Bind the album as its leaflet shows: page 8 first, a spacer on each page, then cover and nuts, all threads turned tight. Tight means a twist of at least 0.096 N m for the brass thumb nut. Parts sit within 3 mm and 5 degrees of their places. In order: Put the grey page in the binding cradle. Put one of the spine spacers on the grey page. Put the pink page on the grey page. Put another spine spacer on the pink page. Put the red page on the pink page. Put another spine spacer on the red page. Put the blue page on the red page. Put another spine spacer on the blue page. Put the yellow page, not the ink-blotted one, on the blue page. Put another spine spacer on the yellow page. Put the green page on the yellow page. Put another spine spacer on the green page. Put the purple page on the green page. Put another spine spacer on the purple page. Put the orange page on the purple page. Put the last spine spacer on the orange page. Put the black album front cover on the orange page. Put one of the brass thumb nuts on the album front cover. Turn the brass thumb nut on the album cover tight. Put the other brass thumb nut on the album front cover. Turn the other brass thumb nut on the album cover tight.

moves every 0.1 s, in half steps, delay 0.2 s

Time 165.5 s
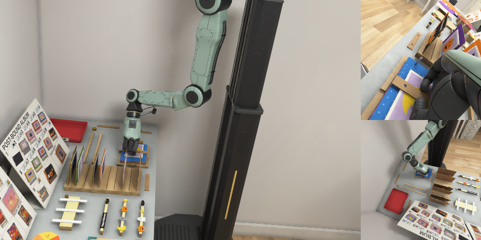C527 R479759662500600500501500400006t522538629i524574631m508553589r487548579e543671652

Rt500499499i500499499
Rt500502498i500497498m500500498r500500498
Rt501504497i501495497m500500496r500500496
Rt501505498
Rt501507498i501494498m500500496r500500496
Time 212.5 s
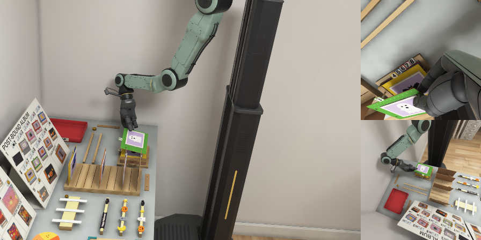C527 R471741680535521409511596526000t519549648i523565650m509554576r487552568e513663676

hold
hold
hold
R498508501503500497500
R498514501504502493500
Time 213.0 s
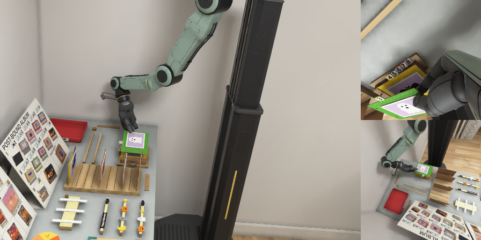C527 R472742679537520409517595528000t519549648i522565650m509554576r487552568e510662677

R500510502503502495500
hold
hold
hold
R500504500
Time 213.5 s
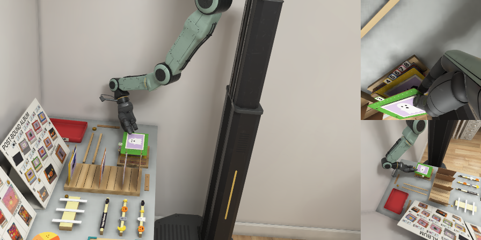C527 R471744680536521409520593530000t519549648i522565650m509554576r487552568e509661678

R500508500
R500508502
R500506500t509529487
R500504498
R501504496
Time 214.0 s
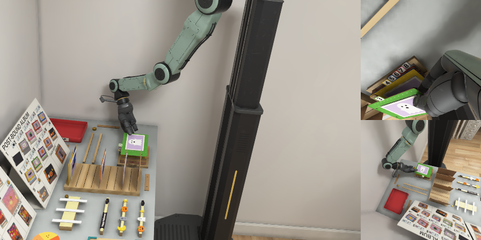C527 R471746680536521409520593530000t519549648i522565650m509554576r487552568e507660679

R501504494
R501504496
hold
R498502501
R497502503
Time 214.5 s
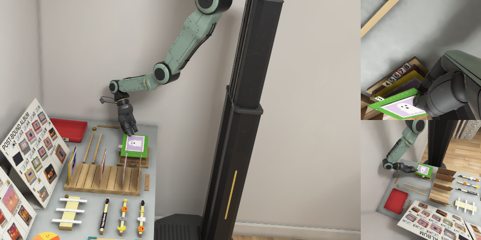C527 R471747679536521409520593530000t519549648i522565650m509554576r487552568e507660679

R499502504
R501504502
R500506500
R500508498
R500510498
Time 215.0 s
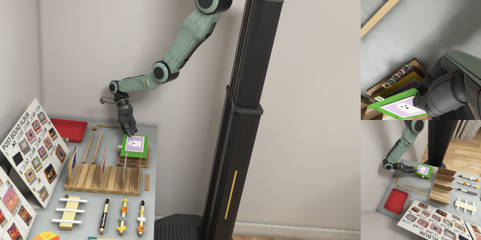C527 R471748679536521409520593530000t519549648i522565650m509554576r487552568e506659680

hold
R500502500
Rt510529487
hold
Rt508522491i504479491
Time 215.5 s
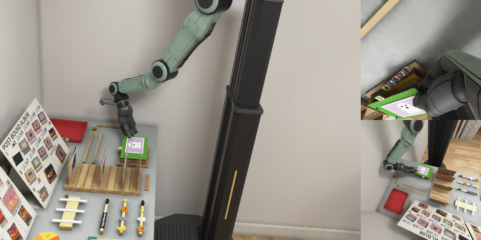C527 R471749679536521409520593530000t519549648i522565650m509554576r487552568e505659681

Rt502508498i501493498
R500500500502500500500t499500500i500501500
Rt499499500
R500500498502500500500
R498498500t501499499i500500499
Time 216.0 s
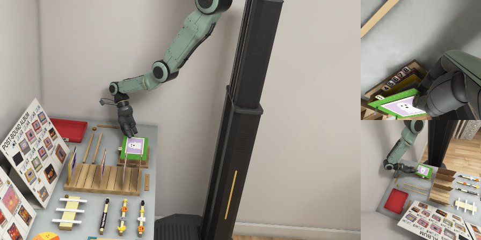C527 R471749679536522410520593531000t518547649i522567650m509554576r487552568e506659680

R498498500502500500500t501498499i499502499
Rt501497500i499504500
R500500500502500500500t501497500i499504500
R499500510t500499500i500501500
R499500520
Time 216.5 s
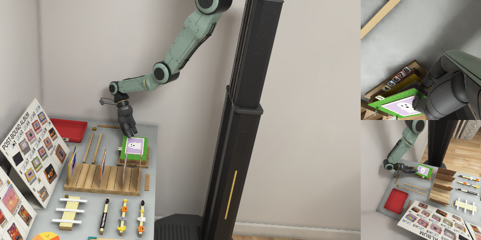C527 R471749679536524410519593532000t519544648i521571650m509554576r487552568e507660679

R495500528
R493498529502500500500
R492488523508498502500
R491478510513496505500t500499500m500500501r500499501
R491474502516494508500t500498501i500500501m500499506r500498505
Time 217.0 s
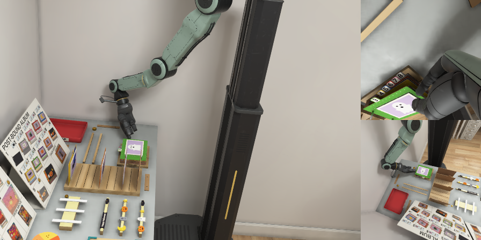C527 R470748686536526411518592535000t519544648i522571649m509554576r487552568e504658683

R492474498518494509500m500499505r500497508
R494474492518492509500m499499508r500497508
R495474488518492509500m499500505r500499506
R495474488520494509500i500501500m499501505r500500504
R496472484522492512500m500500503
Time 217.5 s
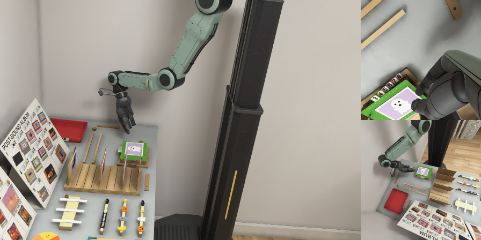C527 R467742686539545420508585552001t519541649i522571650m508552585r487548577e516665671

R497470479525490515500t501500500m500500503
R498468475529490516500r500500501
R498470475527490515500m500500502
R500476477522492512500
R500484485515494508500
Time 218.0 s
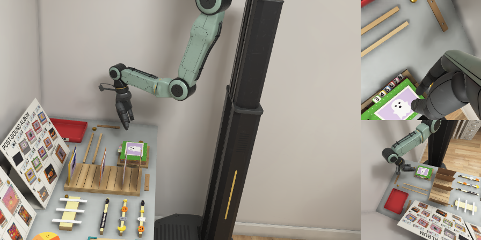C527 R466735681537569438492569572002t519541649i522572650m508553589r487549580e529670659

R500494494
hold
hold
hold
Rt500498500i499502500
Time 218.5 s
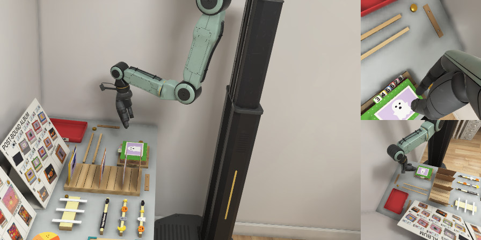C527 R466733680536574444487564576001t520541649i522572650m508553589r487549580e533671656

Rt499487502i498516502
Rt499468503i497535502
Rt500455500i498545499
Rt501463497i500535496
Rt501475495i501520495
Ri501508498
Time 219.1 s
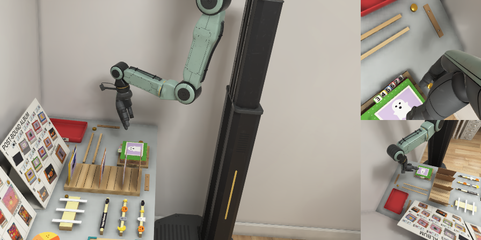C527 R466733680536574444487564576060t519504651i519613652m508553589r487549580e533671656

hold
hold
R496504509503498503500t500507501i500495501
R491508518507498506500t500511501i500491501
R487514528511496507500t500513501i500489501
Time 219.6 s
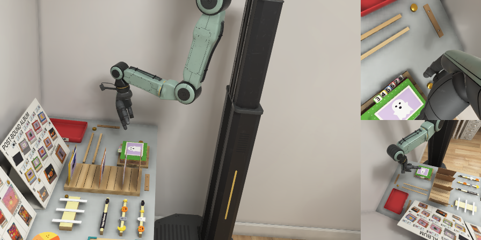C527 R466733680536575444487563576082t519487647i520625648m508553589r487549580e533671656

R480518536514494510500t500512500i500490500
R474524545517494513500t500511500i500490500
R472528555521494514500t500510499i500489500
R469530558525492517500t500510494i500489494
R466530560524492519500t501511486i500489489
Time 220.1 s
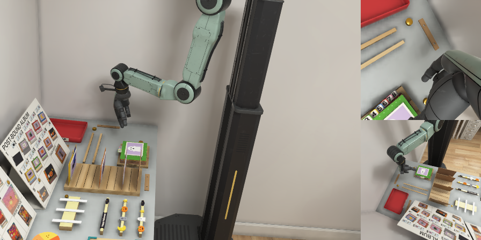C527 R461739690531584455478552582054t520506648i520607650m508553589r487549580e531670657

R468530562524492520500t502511482i501491484
R470532562526490521500t501506488i502491487
R468532560526490521500t501505493i502491492
R468532560526492521500t501507498i502491497
R470530561524492520500t501504499i501498499
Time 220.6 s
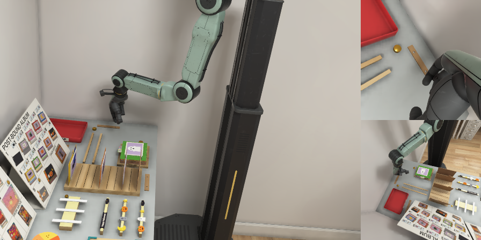C527 R451748708519595477464529589030t521522631i522589632m508553589r487549580e531670658

R472530555520492519500i500497500
R476526547516494517500i500498500
R482520539515496514500t500502500
R484514529512498511500t500501499
R491510518506498508500t500503499i501497499m500500499r500500499
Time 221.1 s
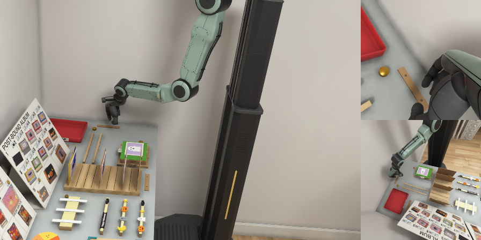C527 R443756724504600495455506589021t523527629i523582631m508553589r487549580e528670661

R496506509t500501500i500500499m500500501r500499500
Ri500500499m500500501
R500500500502500500500t500502500i500501500m500500501r500500501
Ri500501501
hold
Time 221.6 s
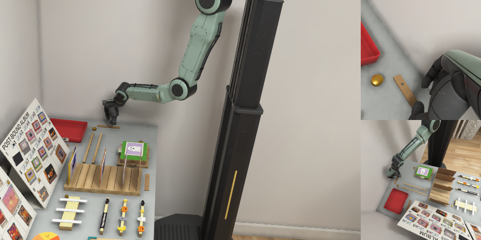C527 R441758728500600500453500588018t523530629i523581630m508553590r487548580e527669662

R500500498
R501500490
R501500482
R502500478
R501498480
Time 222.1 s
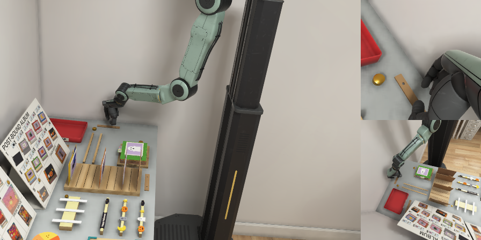C527 R441758726500600500453500588017t523531629i523582631m508553590r487548580e528670661

R499498487
hold
hold
hold
Rt515506504i499509504m500500506r500500501
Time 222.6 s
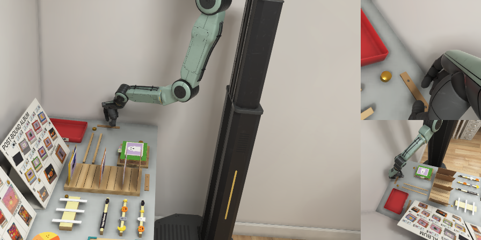C527 R441758723500600500453500588017t523531629i523582631m508553590r487548580e530670659

Rt542528500i500541510m498513537r499501521
Rt556550487i505569500m497565559r496528554
Rt543566469i508569486m498617532r493588556
Rt509567459i510546478m500615492r492619515
Rt487548468i505527480r495594482
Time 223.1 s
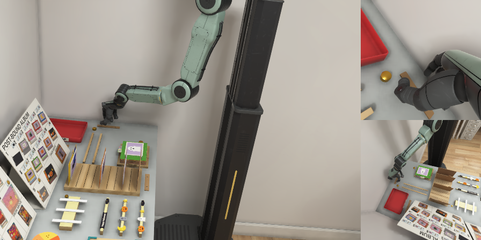C527 R442759722500600499453501588033t586589612i529648635m505634651r481604645e530670659

Rt493521482i502507495m499530484r499534484
R479484534t494503500i501498502m498507496r498518489
R480482538t495490513i502490508m498458507r499491502
Rt485482521i503479515m498407478r503433493
Rt475477520i501478514m499403438r504410448
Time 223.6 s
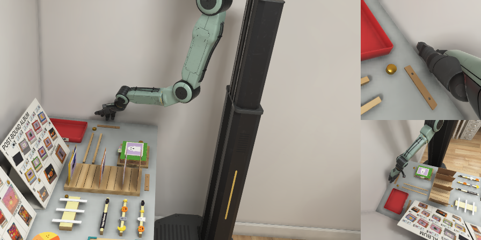C527 R443759720501600499454502589012t573619593i534657630m508644649r482633644e531670659

R496498507t473481512i501485509m502442428r505429426
R499500498t481490506i501490505m501487453
R499500496t492496500i501495502r501500475
R499500498t499497500m500500495r500501494
R500500498500498500500t500498500m500500498
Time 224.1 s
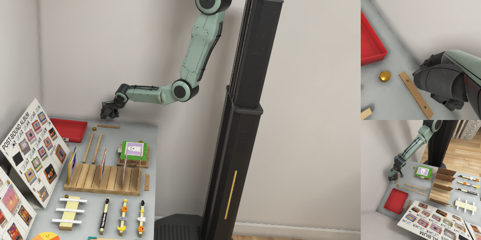C527 R441758723500600500453500588000t541595613i537633645m507548579r487545572e529670660

R510498501500490500500
R522498502502480500500
R529496499501472502500
R533496498501468502500
R533498500501468502500
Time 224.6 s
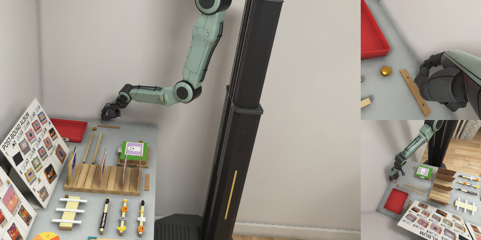C527 R445757723500600501441499581000t541593614i537632645m507548577r487545571e535671657

R531498502501468502500
R529496501503470503500
R529498499501470502500
R529496499501470502500
R527498499502474500500
